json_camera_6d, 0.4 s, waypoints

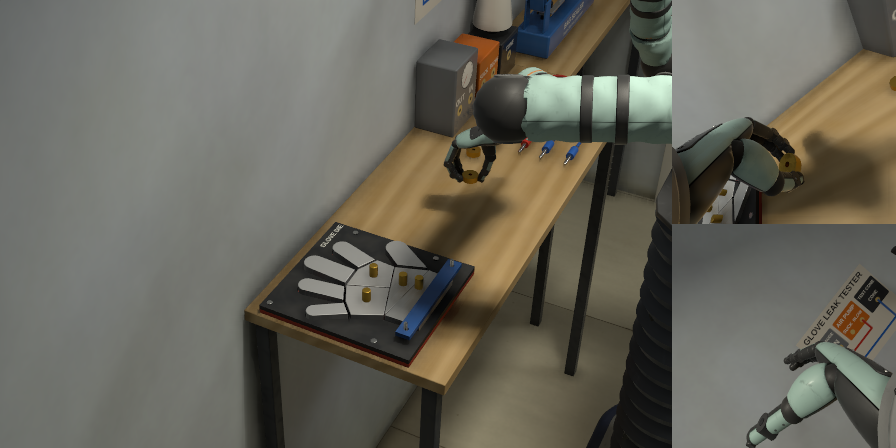R 305 -482 1647, -90 13 -42, -42 -50 76, 81, tips 13 -10 103, 18 89 104, 3 89 105. L 230 -84 1778, 2 79 61, 97 14 -20, 21, tips 13 -22 105, 20 -55 105, 5 -56 105. Base. Camera 1096, -2 -80 -60
{"right": {"position": [0.305, -0.482, 1.647], "rotation": [0.114, -0.855, -0.505, -0.421, -0.502, 0.755], "gripper": 0.081, "thumb": [0.013, -0.010, 0.103], "index": [0.018, 0.089, 0.104], "middle": [0.003, 0.089, 0.105]}, "left": {"position": [0.230, -0.084, 1.778], "rotation": [0.246, -0.595, 0.765, 0.969, 0.137, -0.205], "gripper": 0.021, "thumb": [0.013, -0.022, 0.105], "index": [0.020, -0.055, 0.105], "middle": [0.005, -0.056, 0.105]}, "base": [0.000, 0.000, 0.000]}

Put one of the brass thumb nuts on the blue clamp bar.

{"right": {"position": [0.305, -0.482, 1.647], "rotation": [0.114, -0.855, -0.505, -0.420, -0.502, 0.756], "gripper": 0.081, "thumb": [0.013, -0.010, 0.103], "index": [0.018, 0.089, 0.104], "middle": [0.003, 0.089, 0.105]}, "left": {"position": [0.196, -0.003, 1.675], "rotation": [-0.076, -0.600, 0.796, 0.997, -0.060, 0.050], "gripper": 0.006, "thumb": [0.014, -0.035, 0.101], "index": [0.019, -0.049, 0.103], "middle": [0.005, -0.048, 0.103]}, "base": [0.000, 0.000, 0.000]}
